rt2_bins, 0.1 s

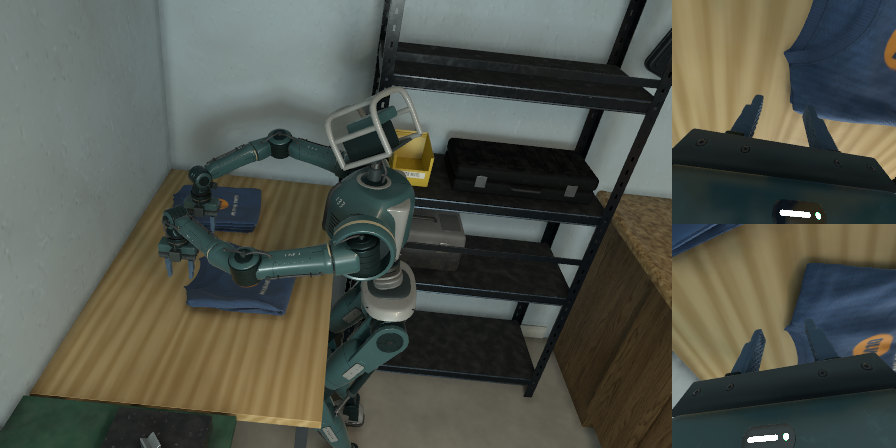R 582 -165 906, -2 -1 -100, -100 2 2, 55. L 591 89 909, 0 0 -100, -100 0 0, 55. Base. Camera 151 1404 2025, -2 -83 -55, -99 -4 9

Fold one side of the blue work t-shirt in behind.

0 127 128 126 128 128 128 128 128 127 126 128 128 128 127 128 128 128
